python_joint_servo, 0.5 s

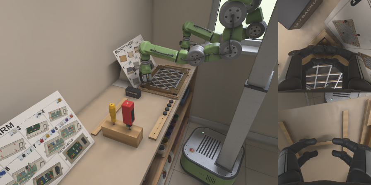R joints 0 -29 79 53 47 -129 -49, 459 -195 70, 0 0 -100, -10 100 0, 36, tips 18 -26 131, 18 26 131, -18 26 131, -18 -26 131. L joints 16 -11 67 42 138 122 -91, 502 315 44, 0 0 -100, 84 -54 0, 3, tips 18 10 131, 18 -9 130, -18 -6 130, -18 6 130. Torso joints 788. Base. Camera -119 1158 676, 52 -64 -56, -79 -61 -3
right.servo_j([-0.007, -0.501, 1.382, 0.921, 0.812, -2.259, -0.849])
right.gripper.move(0.036)
right.move_thumb(0.018, -0.026, 0.131)
right.move_index(0.018, 0.026, 0.131)
right.move_middle(-0.018, 0.026, 0.131)
right.move_ring(-0.018, -0.026, 0.131)
left.servo_j([0.274, -0.188, 1.175, 0.733, 2.409, 2.130, -1.580])
left.gripper.move(0.003)
left.move_thumb(0.018, 0.010, 0.131)
left.move_index(0.018, -0.009, 0.130)
left.move_middle(-0.018, -0.006, 0.130)
left.move_ring(-0.018, 0.006, 0.130)
torso.move(0.788)
base.move(0.000, 0.000, 0.000)

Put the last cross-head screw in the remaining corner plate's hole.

right.move_thumb(0.018, -0.026, 0.132)
right.move_middle(-0.018, 0.026, 0.130)
left.servo_j([0.273, -0.187, 1.168, 0.735, 2.414, 2.122, -1.575])
left.gripper.move(0.000)
left.move_thumb(0.018, 0.007, 0.129)
left.move_index(0.018, -0.004, 0.128)
left.move_middle(-0.018, -0.002, 0.128)
left.move_ring(-0.018, 0.002, 0.128)
